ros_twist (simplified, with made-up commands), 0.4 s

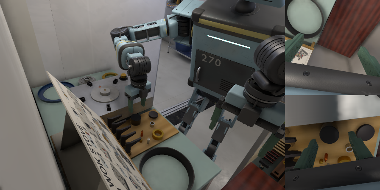R 428 -212 896, -1 0 -100, -99 13 1, 62. L 520 192 1098, 0 0 -100, 0 100 0, 110. Base. Camera 912 192 1426, -64 -50 -59, -66 75 8

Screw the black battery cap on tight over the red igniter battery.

right_twist: {linear: {x: 0.020, y: 0.013, z: -0.052}, angular: {x: 0.00, y: 0.01, z: 0.12}}
right_gripper: {position: 0.062}
left_twist: {linear: {x: 0.000, y: 0.000, z: 0.000}, angular: {x: 0.00, y: 0.00, z: 0.00}}
left_gripper: {position: 0.110}
cmd_vel: {linear: {x: 0.000, y: 0.000}, angular: {z: 0.000}}
